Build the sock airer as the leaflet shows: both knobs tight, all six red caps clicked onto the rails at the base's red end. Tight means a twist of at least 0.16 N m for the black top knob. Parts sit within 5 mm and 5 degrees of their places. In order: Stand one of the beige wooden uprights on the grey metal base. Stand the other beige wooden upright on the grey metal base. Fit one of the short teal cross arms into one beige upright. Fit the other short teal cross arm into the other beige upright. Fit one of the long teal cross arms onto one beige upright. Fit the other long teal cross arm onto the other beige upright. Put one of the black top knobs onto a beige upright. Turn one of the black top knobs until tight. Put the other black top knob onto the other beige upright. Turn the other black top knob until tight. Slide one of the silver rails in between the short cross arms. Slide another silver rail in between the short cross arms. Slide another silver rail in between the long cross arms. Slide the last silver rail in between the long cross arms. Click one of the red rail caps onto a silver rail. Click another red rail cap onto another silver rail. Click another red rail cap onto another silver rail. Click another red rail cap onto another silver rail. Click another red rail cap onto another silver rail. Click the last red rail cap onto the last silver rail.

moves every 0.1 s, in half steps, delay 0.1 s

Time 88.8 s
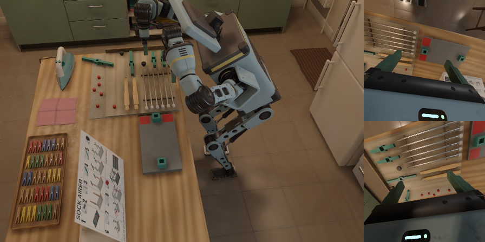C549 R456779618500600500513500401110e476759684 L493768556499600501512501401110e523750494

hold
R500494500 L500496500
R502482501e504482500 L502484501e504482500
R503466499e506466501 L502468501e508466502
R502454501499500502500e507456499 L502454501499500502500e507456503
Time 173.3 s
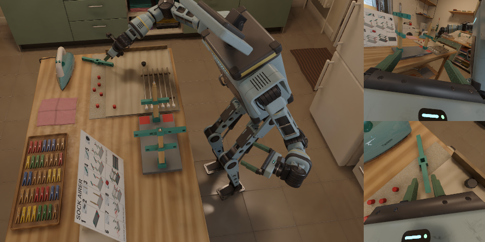C549 R390831659441577523536499593034e484759684 L577800463416500554554500584110e645828502

R465550513496500494500
R470542513496500494500
R478532510497500497500
R487516505
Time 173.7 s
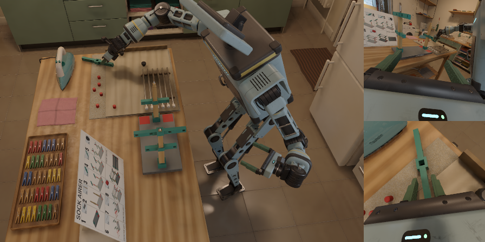C549 R383841662445581521536500593034e479764677 L577800463416500554554500584110e645828502

hold
hold
hold
R500500500500500500466
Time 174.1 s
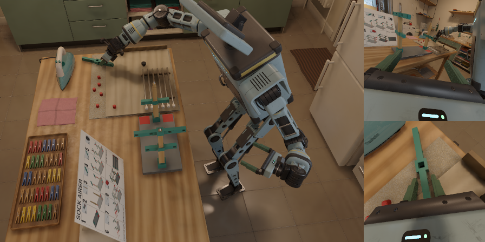C549 R382843662445581521536500593034e478765675 L577800463416500554554500584110e645828502

hold
hold
hold
hold
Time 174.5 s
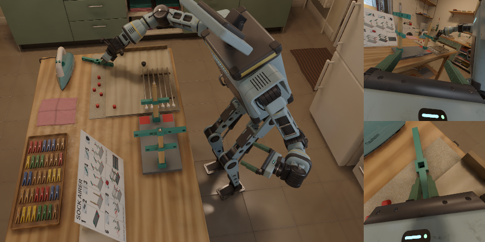C549 R382843662445581521536500593016e478765675 L577800463416500554554500584110e645828502

hold
R501478498
R504450495
R517424482500498500500
R536418464500494500500e523454535
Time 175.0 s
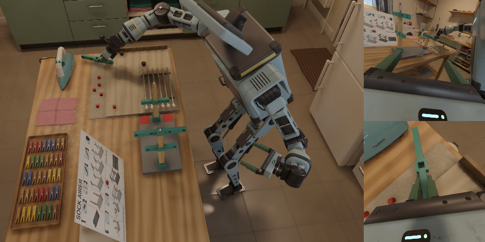C549 R383836661445581521536500593016e479763677 L577800463416500554554500584110e645828502

R555424444500492500500
R568438428500490500500
R574448422500488500500
R575452423499488502500
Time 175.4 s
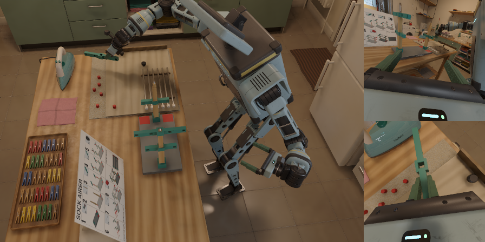C549 R395821649443580517529500596016e484755684 L577800463416500554554500584110e645828502

R576452421499488502500
R577452419500488500500e505480504
R575450418500488500500e499478497
R577450419502488501500e496478489
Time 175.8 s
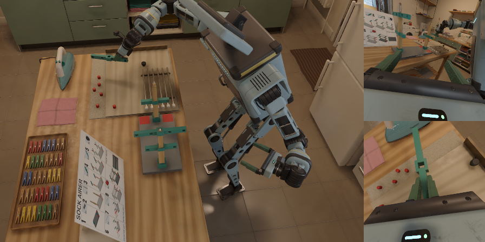C549 R411810632441580512520501598016e488753688 L577800463416500554554500584110e645828502

R576452421501490503500e491474485
R577450419499490502500
R575450418500488500500
R577452419500488500500
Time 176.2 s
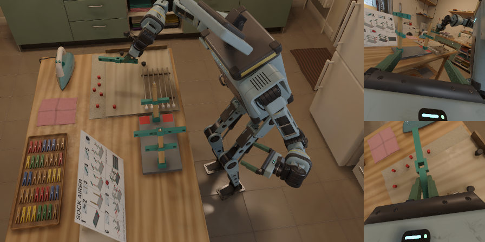C549 R428799615439579507512501599016e486747685 L577800463416500554554500584110e645828502

R577452419500488500500e477462454
R577450419500488500500e477454445
R577450419501488503500e478450439
R577450419501488503500e479450431
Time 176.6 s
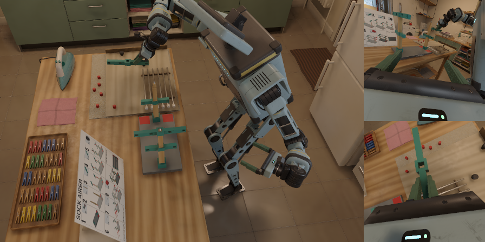C549 R444789598438578501503501600016e481739676 L577800463416500554554500584110e645828502

R574450420500488500500e484448424
R574450420500488500500e489446420
R576450421499488502500e495446416
R576450421499488502500e501448412
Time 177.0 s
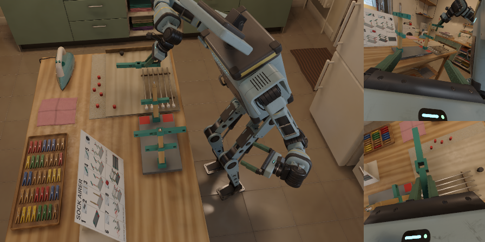C549 R461778581437577496494500600016e478728660 L577800463416500554554500584110e645828502

R572454425502490501500e505450417
R564458433500490500500e511458424
R550468448500492500500e511468443
R534478465499494502500
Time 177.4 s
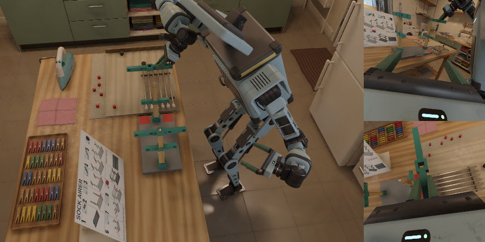C549 R476768565437577492487500599016e479718642 L577800463416500554554500584110e645828502

R517488482
hold
hold
hold
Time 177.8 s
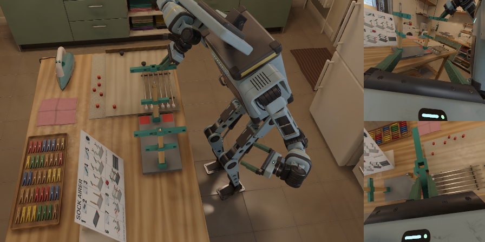C549 R479766562436577490485500599016e480715636 L577800463416500554554500584110e645828502

hold
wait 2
R499502482
R502502461
R506502443502500501500
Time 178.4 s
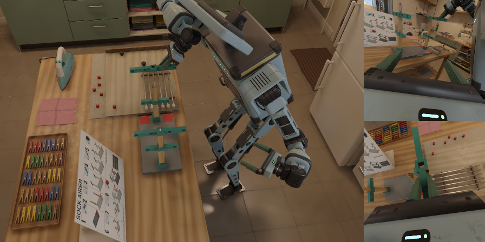C549 R479766561436577490485500599016e480715635 L577800464416500554554500584110e645828502

R506504439
R505516452
R503526470499498502500
R500530487e499508482
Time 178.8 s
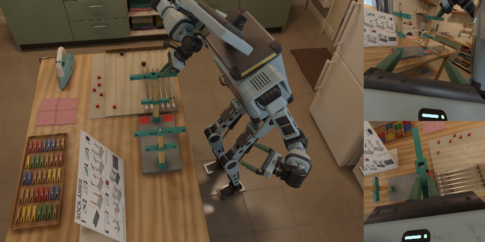C549 R480768549436577491485499599016e481715623 L577800463416500554554500584110e645828502

R500530496
R500518500
R502506501
hold
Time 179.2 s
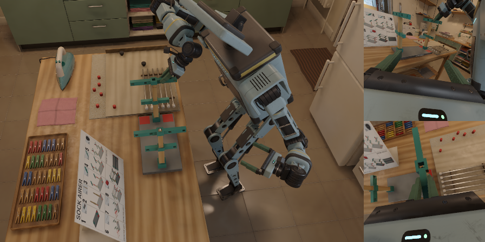C549 R480774547436576490485499599016e480717620 L577800463416500554554500584110e645829502

hold
hold
R500504500
R500510500
R500512500
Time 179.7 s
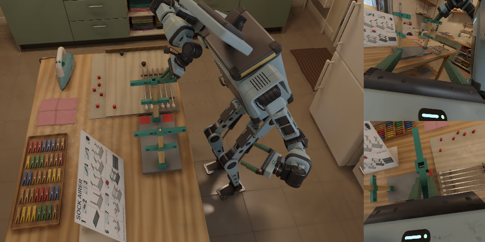C549 R480775547436576490485499599016e480717620 L577800463416500554554500584110e645829502

R500510500
R500512500
R500512500
R500512500
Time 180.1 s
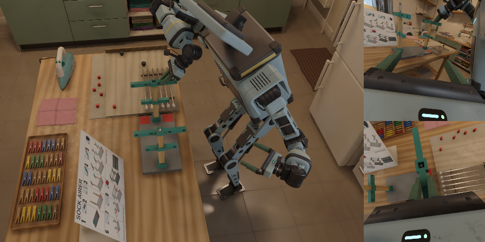C549 R480777547436576490485499599016e479718619 L577800463416500554554500584110e645829502

R500510500
R500510500
R500512500
R500512500
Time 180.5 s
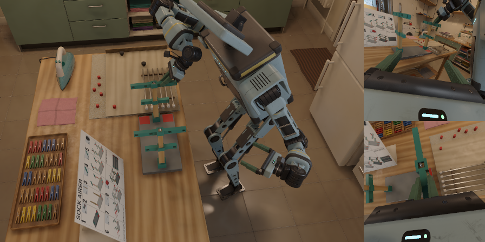C549 R480780547436576490484499599016e479719619 L577800463416500554554500584110e645829502

R500510500
hold
R500500500
hold
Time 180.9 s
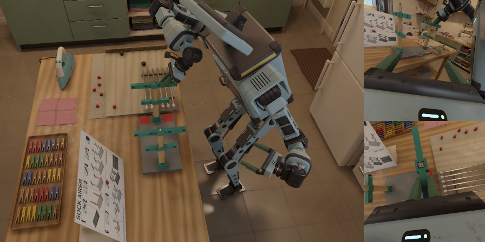C549 R481780547435575490485500599016e479720618 L577800463416500554554500584110e645829502

hold
hold
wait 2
R500500500500500500531
hold
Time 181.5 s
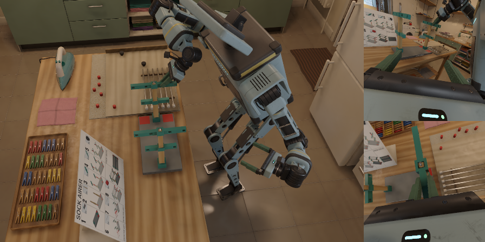C549 R480780547436576490484499599016e478720618 L577800463416500554554500584110e645829502

hold
hold
hold
hold
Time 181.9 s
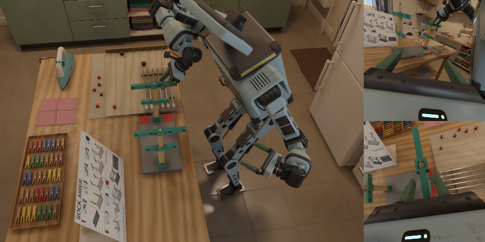C549 R480780547436576490484500599047e478720618 L577800463416500554554500584110e645829502

R508488502
R524470505
R524454524503494497500
R503448554507484494500
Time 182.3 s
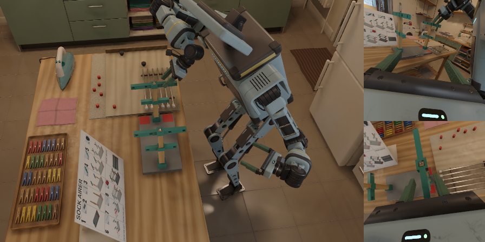C549 R484776548436576490484499599047e479718618 L577800463416500554554500584110e645829502

R475454583510476492500
R453464597513472491500
R442476601513468491500e502534653
R440484602514468489500
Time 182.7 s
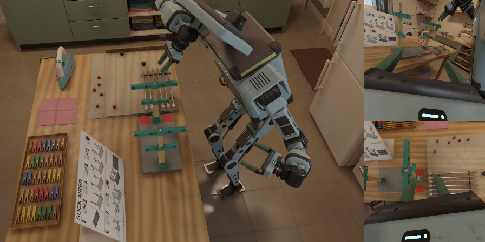C549 R477767566443581485466493594047e478718641 L577800463416500554554500584110e645829502

R441494603514468489500
R440508602514468489500
R440522602515468491500
R440532602515468491500e542564599
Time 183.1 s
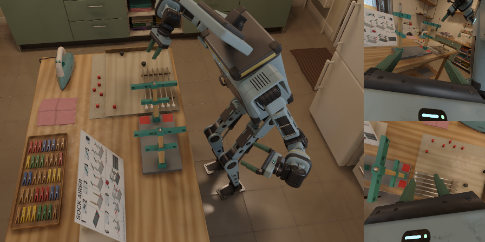C549 R464767588454587481444488582047e482731672 L577800463416500554554500584110e645829502

R442540601513468491500e548558586
R447548597513468491500
R447556597515470491500
R446560594513472491500
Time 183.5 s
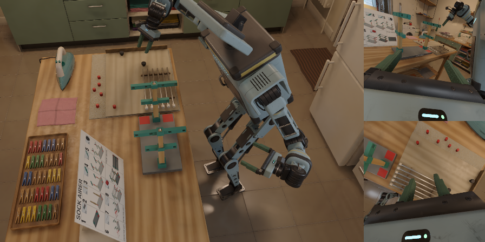C549 R452776610465592480425486565047e492744691 L577800463416500554554500584110e645828502

R446562594512470492500
R448562593512470492500
R448564593512472492500
R446564592513472491500
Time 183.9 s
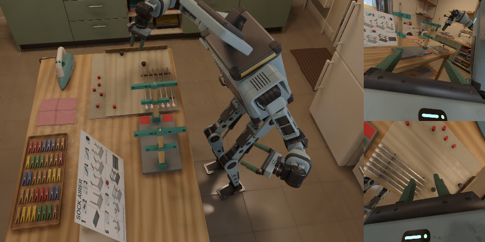C549 R440789630476595482412486546047e499753699 L577800463416500554554500584110e645828502

R446562592513470491500
R448562593512470492500
R448564593514472493500e493504497
R447562595514472493500e483500490
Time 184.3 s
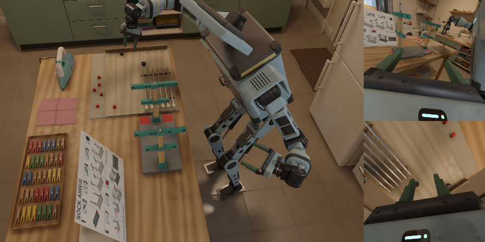C549 R429803650486598487404490525047e501757701 L577800463416500554554500584110e645828502

R446560594512470492500e475500482
R446562594512470492500
R447558590512472492500
R451556583512474492500
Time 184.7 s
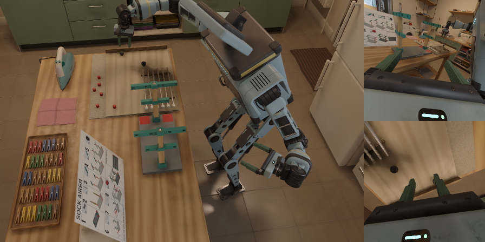C549 R418817671495600493400495503047e496758697 L577800463416500554554500584110e645829502

R458546571511478494500
R468534551508484497500
R479520530505490498500
R490508511
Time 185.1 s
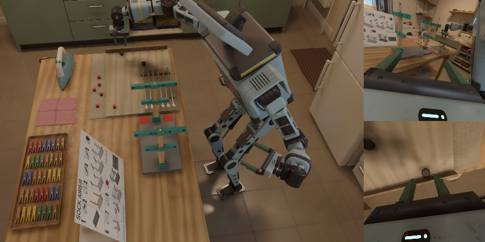C549 R410826684500600499401500488047e487760689 L577800463416500554554500584110e645829502

R497500501502498501500
hold
hold
hold
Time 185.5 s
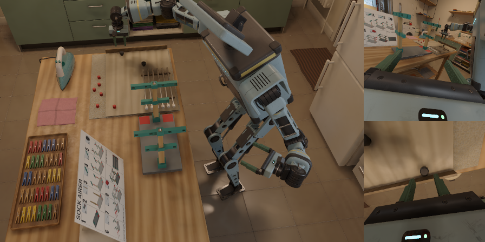C549 R409826685500600500401500487047e486761687 L577800463416500554554500584110e645829502

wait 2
R500522500
R500544500
R499560502
R499562502
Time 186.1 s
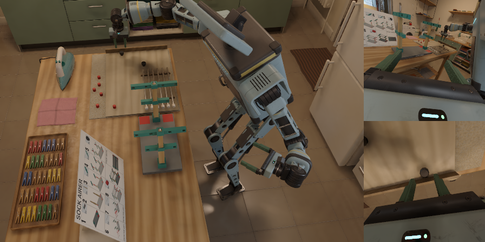C549 R409831685500600500401500487047e486762686 L577800463416500554554500584110e645829502

R499554502
R500542500
R500522500
R500506500
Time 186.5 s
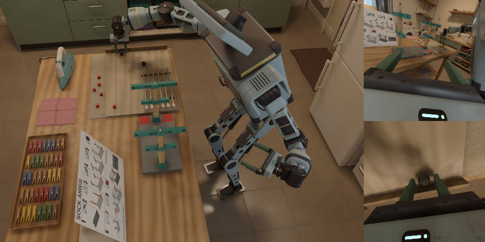C549 R409843685500600500401500487047e484767684 L577800463416500554554500584110e645829502

hold
hold
R500500500500500500460
R500500500500500500460
R500500500500500500461
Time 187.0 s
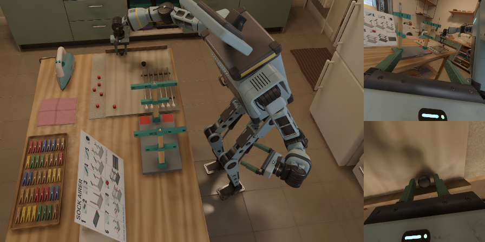C549 R409843685500600500401500487039e484767684 L577800463416500554554500584110e645829502

hold
hold
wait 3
R501476498
R503448495500498500500
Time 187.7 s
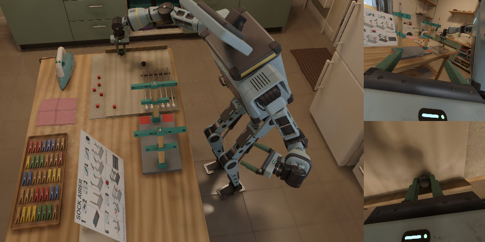C549 R409843685500600500401500487029e484767684 L577800463416500554554500584110e645829502

R513426477500488500500e517464525
R524420454500474500500e523462531
R534430427501460498500e525470527
R542444409501452498500e521476521
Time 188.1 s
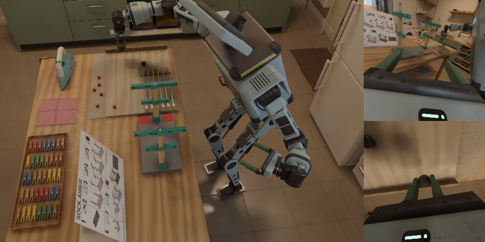C549 R412827678499600500404499474029e488761689 L577800463416500554554500584110e645829502

R546452400500446500500
R547454398498444499500
R548456401499446497500
R549454399499444497500
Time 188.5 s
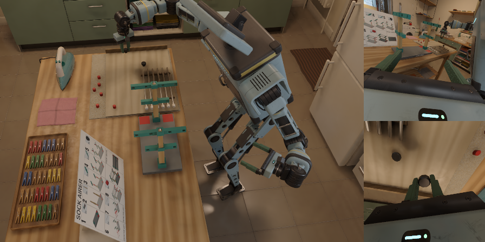C549 R422817658499600500421500438029e492757693 L577800463416500554554500584110e645828502

R548454397499444497500
R547456398498444499500
R547456398500444500500e477478474
R547454398500446500500e473474468
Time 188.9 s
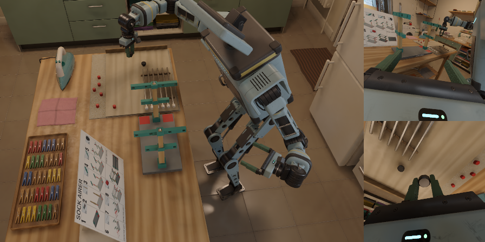C549 R433807636499600500453499412029e490754690 L577800463416500554554500584110e645828502

R547454398501446498500e471474458
R546454400499446497500e468474454
R546454400498446499500e470470451
R546454400500446500500
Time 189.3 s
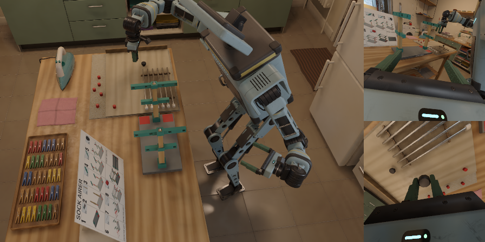C549 R443797614500600500492500400029e483749682 L577800463416500554554500584110e645829502

R548456401500444500500
R546454400500444500500
R545456402500446500500
R546454400500446500500e476466418
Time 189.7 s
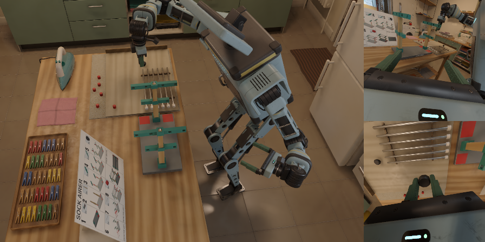C549 R453787593499600500533500406029e476743669 L577800463416500554554500584110e645829502

R546454400498446499500e482462415
R546454400498446499500e486468412
R548456401500446500500e490472407
R547456403500446500500e495474405
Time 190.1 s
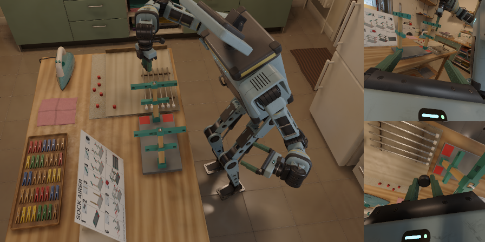C549 R463777571500600500568500427029e472735650 L577800463416500554554500584110e645829502

R544458406500448500500e502476406
R539460416500454500500e507476413
R529470436500466500500
R521480455498476499500
